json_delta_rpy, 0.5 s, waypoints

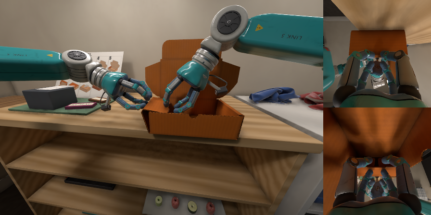R 477 3 64, 2 54 -84, -69 62 38, 32, tips 0 -23 123, 23 0 123, 0 22 123, -23 0 123. L 479 84 74, -3 -89 -45, 73 29 -62, 24, tips 0 19 122, 16 0 121, 0 -19 123, -19 0 122. Base. Camera 171 8 162, 94 8 -33, 9 -100 0

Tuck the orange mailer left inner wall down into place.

{"right": {"position": {"x": 0.8, "y": 5.3, "z": -4.7}, "rotation": {"roll": -1.6, "pitch": 0.0, "yaw": 0.2}, "grip": 0.26, "thumb": {"thumb_x": 0.0, "thumb_y": -0.1, "thumb_z": 0.0}, "index": {"index_x": 0.8, "index_y": 0.0, "index_z": 0.3}, "middle": {"middle_x": 0.0, "middle_y": 1.0, "middle_z": -0.8}, "ring": {"ring_x": 0.1, "ring_y": 0.0, "ring_z": -0.1}}, "left": {"position": {"x": -0.2, "y": -1.7, "z": -1.2}, "rotation": {"roll": 0.1, "pitch": 0.1, "yaw": 0.0}, "grip": 0.20, "thumb": {"thumb_x": 0.0, "thumb_y": 0.4, "thumb_z": 0.2}, "index": {"index_x": 8.5, "index_y": 0.0, "index_z": 3.0}, "middle": {"middle_x": 0.0, "middle_y": -0.9, "middle_z": 0.3}, "ring": {"ring_x": -1.0, "ring_y": 0.0, "ring_z": 0.2}}, "base": {"forward": 0.2, "left": 0.0, "turn_left": 0.0}}
